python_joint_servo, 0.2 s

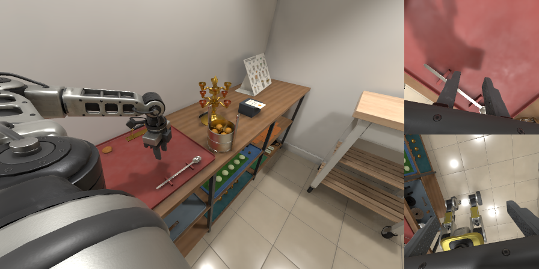R joints 152 34 -119 94 -41 99 -129, 369 -163 1253, 0 0 -100, 0 -100 0, 110. L joints 76 102 -92 120 -100 77 140, 277 462 906, -1 8 -100, 87 49 3, 37. Torso joints 427. Base. Head 45 38. Camera 101 61 1312, 56 56 -62, 71 -71 0
right.servo_j([2.646, 0.590, -2.070, 1.634, -0.719, 1.727, -2.258])
right.gripper.move(0.110)
left.servo_j([1.331, 1.774, -1.607, 2.096, -1.741, 1.348, 2.440])
left.gripper.move(0.037)
torso.move(0.427)
base.move(0.000, 0.000, 0.000)
head.move(0.784, 0.663)

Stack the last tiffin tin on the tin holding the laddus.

right.servo_j([2.646, 0.590, -2.071, 1.638, -0.720, 1.724, -2.257])
left.servo_j([1.324, 1.970, -1.690, 2.184, -1.735, 1.239, 2.235])
torso.move(0.428)
head.move(0.783, 0.663)
